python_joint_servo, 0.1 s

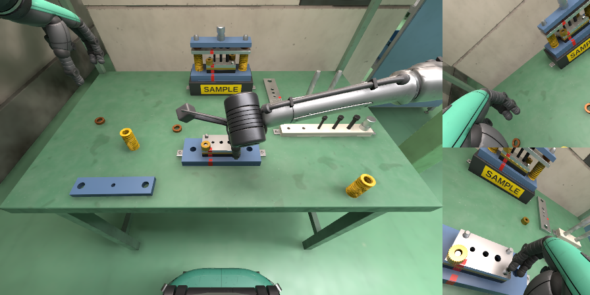R joints 106 32 -108 124 53 -88 113, 435 -44 87, 0 1 -100, 96 -27 0, 34, tips 15 22 124, 24 71 125, 6 71 125, -10 40 66, -21 39 60. L joints 95 71 -67 113 -107 82 -140, 517 287 260, -1 1 -100, -100 0 1, 71, tips 15 -4 124, 24 -89 125, 6 -89 125, -10 -40 66, -21 -39 59. Torso joints 239. Base. Head 0 44. Camera 137 0 464, 62 0 -78, 0 -100 0
right.servo_j([1.852, 0.551, -1.880, 2.170, 0.931, -1.529, 1.973])
right.gripper.move(0.034)
right.move_thumb(0.015, 0.022, 0.124)
right.move_index(0.024, 0.071, 0.125)
right.move_middle(0.006, 0.071, 0.125)
right.move_ring(-0.010, 0.040, 0.066)
right.move_little(-0.021, 0.039, 0.060)
left.servo_j([1.664, 1.239, -1.174, 1.965, -1.860, 1.430, -2.439])
left.gripper.move(0.071)
left.move_thumb(0.015, -0.004, 0.124)
left.move_index(0.024, -0.089, 0.125)
left.move_middle(0.006, -0.089, 0.125)
left.move_ring(-0.010, -0.040, 0.066)
left.move_little(-0.021, -0.039, 0.059)
torso.move(0.239)
base.move(0.000, 0.000, 0.000)
head.move(0.001, 0.771)

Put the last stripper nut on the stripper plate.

right.servo_j([1.846, 0.553, -1.886, 2.175, 0.921, -1.529, 1.980])
right.gripper.move(0.035)
right.move_middle(0.006, 0.072, 0.125)
right.move_little(-0.021, 0.039, 0.059)
left.gripper.move(0.070)
left.move_little(-0.022, -0.039, 0.059)
